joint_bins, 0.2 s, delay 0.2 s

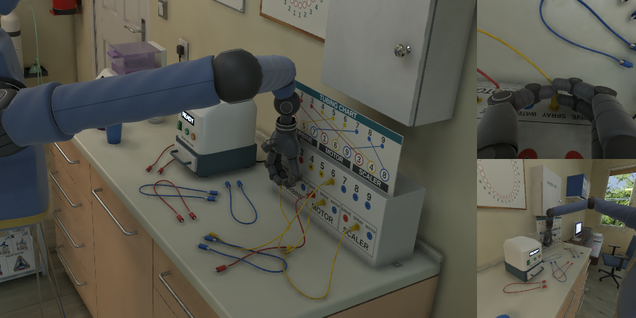R joints 111 28 -117 92 -70 15 51, 855 -153 983, 5 2 -100, -22 98 1, 0, tips 0 -13 159, 15 2 159, -15 12 161. Torso joints 685. Base. Camera 79 -1747 1909, 33 84 -44, 94 -34 5

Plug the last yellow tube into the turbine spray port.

128 127 128 126 128 129 127 0 128 128 128 128 128 128 128 128 128 128 128 128 128
